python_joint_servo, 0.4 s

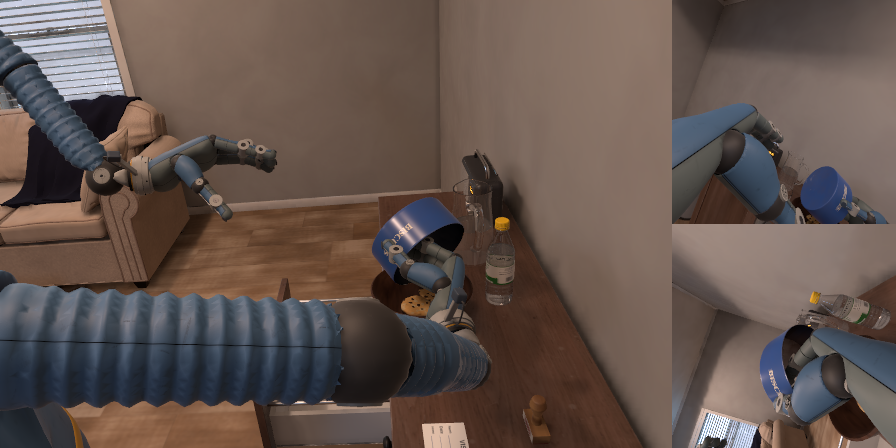R joints 74 32 56 54 63 -59 -46, 838 -147 1024, -5 97 24, 99 8 -11, 0, tips 28 64 197, 37 92 200, 7 87 199, -22 97 192. L joints 127 40 15 125 -45 56 30, 694 166 1146, 41 -80 -44, -89 -25 -38, 154, tips 26 17 196, 37 -167 199, 7 -168 200, -22 -169 194. Torso joints 357. Camera 126 -827 1584, 57 69 -45, 74 -67 -10
right.servo_j([1.291, 0.558, 0.986, 0.946, 1.098, -1.029, -0.810])
right.gripper.move(0.000)
right.move_thumb(0.028, 0.064, 0.197)
right.move_index(0.037, 0.092, 0.200)
right.move_middle(0.007, 0.087, 0.199)
right.move_ring(-0.022, 0.097, 0.192)
left.servo_j([2.220, 0.700, 0.262, 2.181, -0.782, 0.976, 0.519])
left.gripper.move(0.154)
left.move_thumb(0.026, 0.017, 0.196)
left.move_index(0.037, -0.167, 0.199)
left.move_middle(0.007, -0.168, 0.200)
left.move_ring(-0.022, -0.169, 0.194)
torso.move(0.357)

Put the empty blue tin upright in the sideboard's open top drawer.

right.servo_j([1.512, 0.617, 0.858, 1.138, 0.982, -0.795, -0.799])
right.move_thumb(0.025, 0.085, 0.189)
right.move_index(0.036, 0.073, 0.192)
right.move_middle(0.007, 0.087, 0.198)
